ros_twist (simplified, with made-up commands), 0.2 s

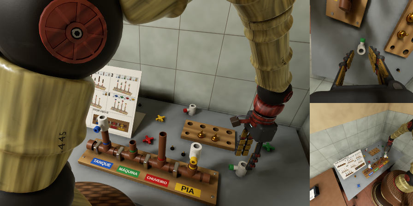R 335 -514 88, 0 0 -100, 100 0 0, 52. Base. Camera -118 -166 638, 82 -4 -57, -4 -100 2

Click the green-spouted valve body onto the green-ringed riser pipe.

twist: {linear: {x: -0.003, y: -0.003, z: -0.063}, angular: {x: 0.00, y: 0.00, z: 0.00}}
gripper: {position: 0.045}
cmd_vel: {linear: {x: 0.000, y: 0.000}, angular: {z: 0.00}}
